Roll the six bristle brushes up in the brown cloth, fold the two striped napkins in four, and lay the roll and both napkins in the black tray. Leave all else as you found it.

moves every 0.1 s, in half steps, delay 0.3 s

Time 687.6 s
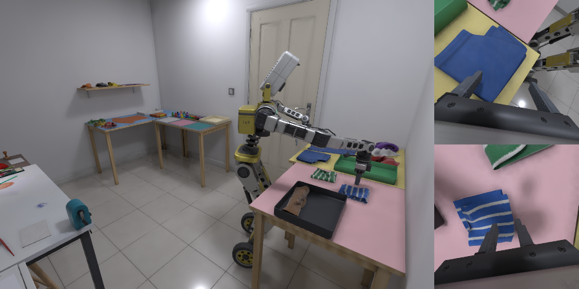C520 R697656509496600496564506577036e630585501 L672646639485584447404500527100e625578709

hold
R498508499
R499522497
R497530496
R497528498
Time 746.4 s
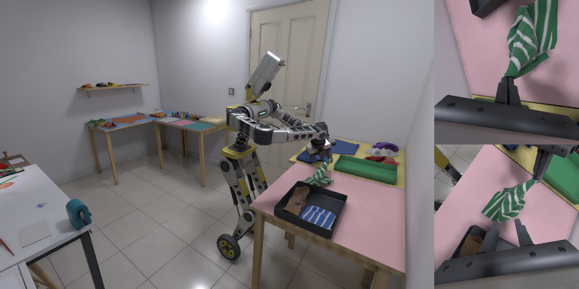C520 R641624516530588536594467503035e554573480 L675636544519585451467552579002e658610640

R497498496510508499500 L497474498502494501500
R496498491523516497500 L492446498502488501500
R494500490527520497500 L490436497501488498500
R496498491527520497500 L491438500500488500500
R497498494525520496500 L493438501500486500500
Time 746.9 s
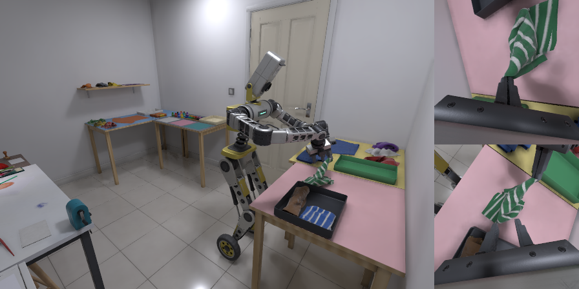C520 R640623515533585542594466495035e551575479 L674630544521586453464552578002e660608638

R498498495525520496500 L491438500502486501500e508484465
R498498495527518497500 L491436500502488501500
R501498494527518497500 L496436500500488500500
R502500497525520496500 L497438501500488500500
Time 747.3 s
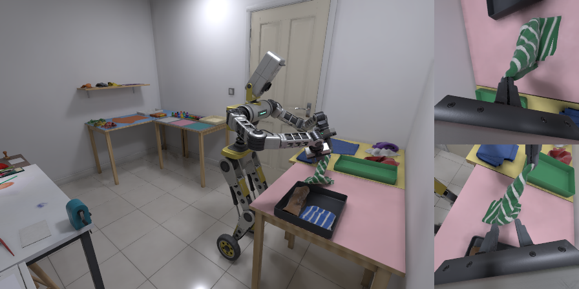C520 R639623514543574552590466474035e544579478 L672617544526586455456552574002e662605631

R503498499525520496500 L496438503502488501500e522450478
R502498501525518496500 L495436504502486501500e527432488
R504498500525518496500 L497436505500486500500e525426493
R504500500527520497500 L498436503500488500500e521428496
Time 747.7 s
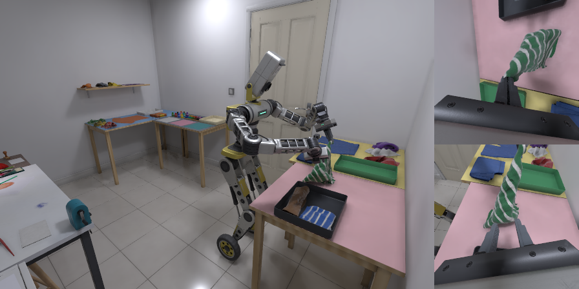C520 R640623513553562558584471454035e539585478 L671602544529586458450551570002e665597625

R504500500527520497500 L500436504502488501500e516428495
R504500500525520496500 L497436505502488501500e512426495
R503498502525518496500 L497436505500488500500e508424498
R503500502525518496500e489516503 L498436503500488500500e504424500
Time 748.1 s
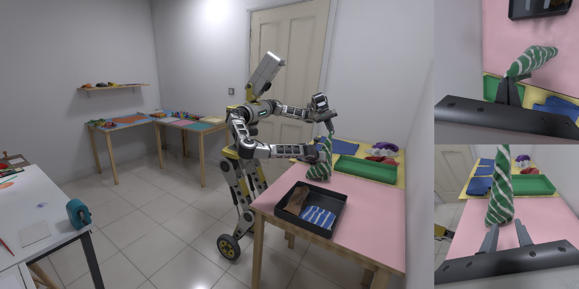C520 R641622513563548561575480437035e534590478 L670588545533586462443551565002e670580623

R506500501525520496500e482526508 L500434504499488502500e498424499
R508502502525520496500 L498434503499488502500e496426500
R508502502525518496500 L497440505502488501500e492432498
R504500500515510497500 L498464503e493454501
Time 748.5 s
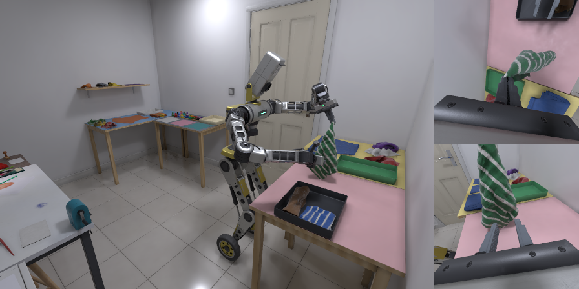C520 R642622513573534559565492424035e530594480 L670574546537586465437550559002e671564623

L500488500500498500500e497484501
hold
hold
hold
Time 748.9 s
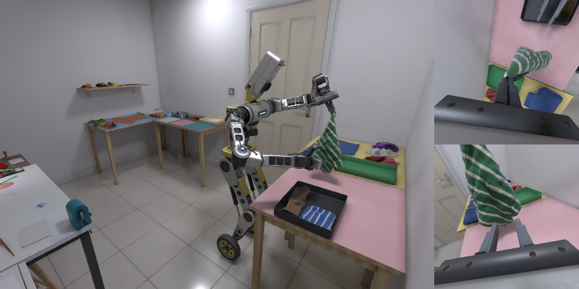C520 R643623513579526556558500419035e528599481 L669565547538587468433550556002e670554623

hold
hold
hold
hold
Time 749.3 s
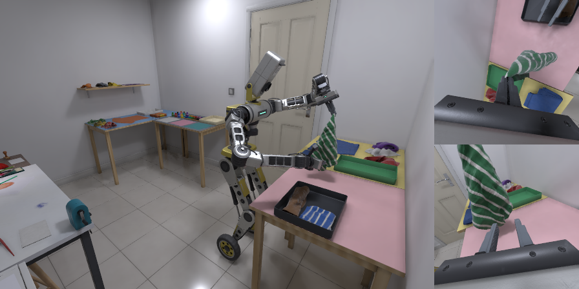C520 R643623513579526556558500419035e528599481 L669565547538587468433550555002e670554623

hold
hold
hold
hold
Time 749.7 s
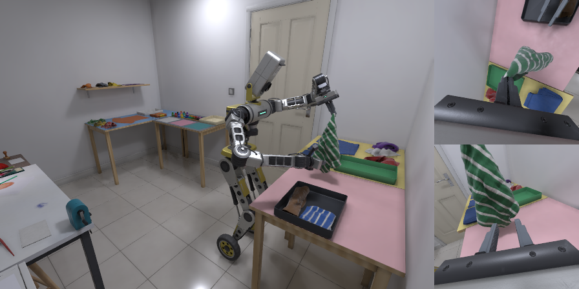C520 R643623513579526556558500419035e528599481 L669565547538587468433550555002e670554623

hold
hold
hold
hold
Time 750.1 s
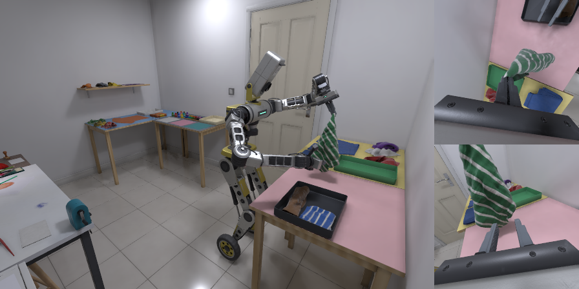C520 R643623513579526556558500419035e528599481 L669565547538587468433550555002e670554623

hold
hold
hold
hold
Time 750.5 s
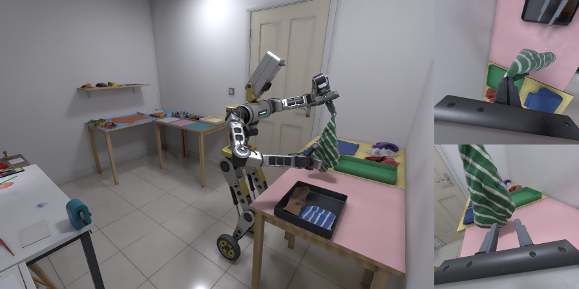C520 R643623513579526556558500419035e528599481 L669565547538587468433550555002e670554623

hold
hold
hold
hold
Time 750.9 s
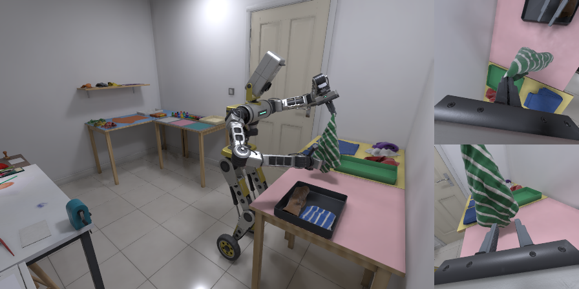C520 R643623513579526556558500419035e528599481 L669565547538587468433550555002e670554623

hold
hold
hold
hold
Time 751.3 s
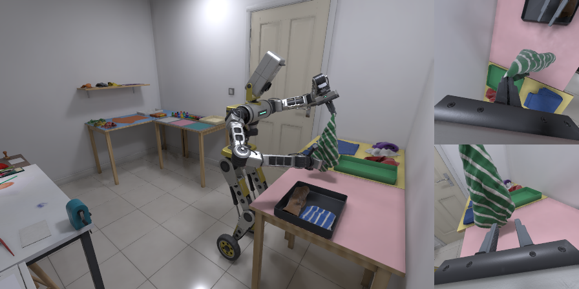C520 R643623513579526556558500419035e528599481 L669565547538587468433550555002e670554623

hold
hold
hold
hold
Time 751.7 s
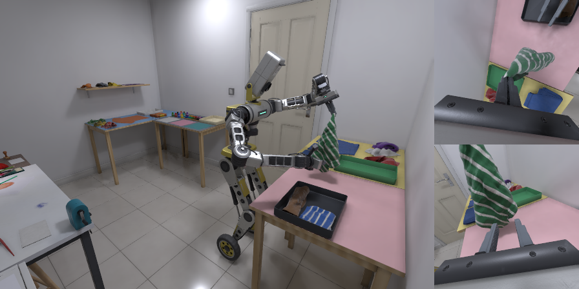C520 R643623513579526556558500419035e528599481 L669565547538587468433550555002e670554623

hold
hold
hold
hold
